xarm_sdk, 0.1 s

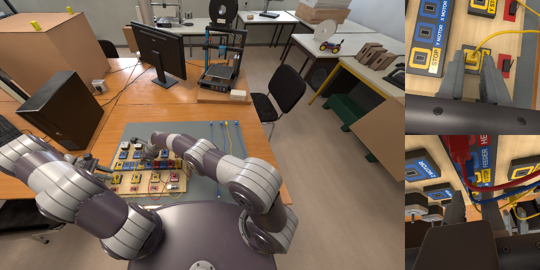R 390 307 90, -1 60 -80, -100 -1 0, 24. L 313 451 91, 1 -62 -78, -100 0 -1, 24. Base. Camera 18 2 766, 62 -2 -79, -3 -100 0
right.set_servo_cartesian([389.9, 307.4, 90.4, 179.8, 37.0, -89.7])
right.set_gripper_position(213)
left.set_servo_cartesian([313.5, 451.4, 90.6, -179.1, -38.6, -90.5])
left.set_gripper_position(213)
base.move(0.0, 0.0, 0.0)

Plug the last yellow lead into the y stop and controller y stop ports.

right.set_servo_cartesian([397.9, 284.7, 120.8, 182.6, 33.8, -86.1])
left.set_servo_cartesian([312.8, 448.0, 118.7, -179.0, -36.2, -87.6])
